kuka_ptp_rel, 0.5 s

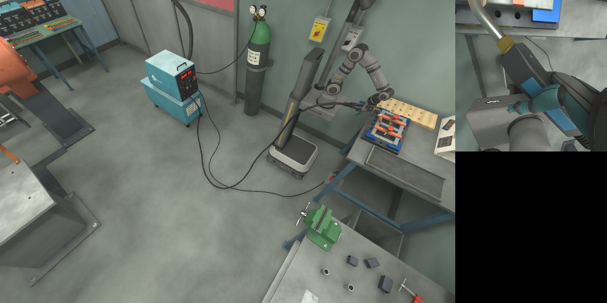R joints -10 0 -20 126 4 79 40, 266 8 343, -66 56 -50, 19 -52 -83, 49, tips 30 12 107, 21 111 91, 4 36 79. Torso joints 561. Base. Camera 189 -1415 1325, -36 43 -83, 79 62 -2

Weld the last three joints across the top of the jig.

PTP_REL {A1 0.27, A2 -0.47, A3 -0.23, A4 0.04, A5 -0.37, A6 0.41, A7 -0.30}
GRIP(33.8)
